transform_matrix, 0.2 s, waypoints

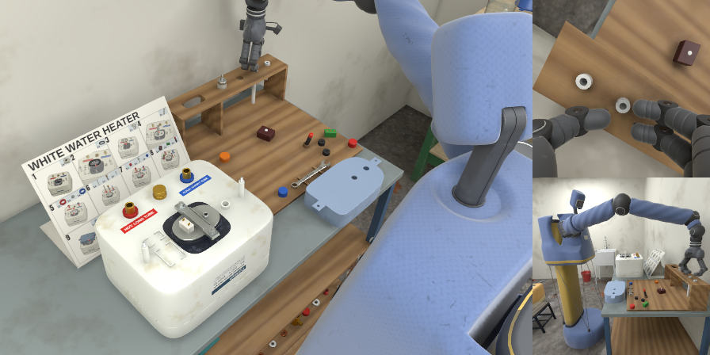R 1011 -492 182, 0 0 -100, -55 84 0, 24, tips 0 -24 159, 15 22 160, -15 23 160. Base. Camera -83 527 1113, 50 -51 -70, -67 -74 7
matrix: -0.836 -0.549 -0.003 1.011 -0.549 0.836 0.002 -0.492 0.002 0.003 -1.000 0.182; gripper: 0.024; thumb: 0.000 -0.024 0.159; index: 0.015 0.022 0.160; middle: -0.015 0.023 0.160
base: 0.000 0.000 0.000

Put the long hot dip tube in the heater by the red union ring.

matrix: -0.835 -0.550 0.002 1.011 -0.550 0.835 -0.002 -0.492 -0.001 -0.003 -1.000 0.168; index: 0.015 0.023 0.161
